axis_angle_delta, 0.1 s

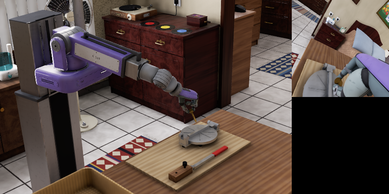R 632 156 155, 7 12 -99, 56 82 13, 0, tips 15 35 122, 16 63 122, 7 33 70, -8 29 65, -16 31 57. Base. Camera 1596 -1401 1054, -56 72 -41, 80 60 -4

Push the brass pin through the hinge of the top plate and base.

position: -1.7 4.4 -1.7; rotation: -0.47 -0.66 0.59 10.3; thumb: 0.0 0.9 -0.3; index: 0.1 -0.8 -0.2; middle: 0.0 0.0 0.0; ring: 0.0 0.0 -0.1; little: 0.0 0.0 0.1
base: 0.0 0.0 0.0
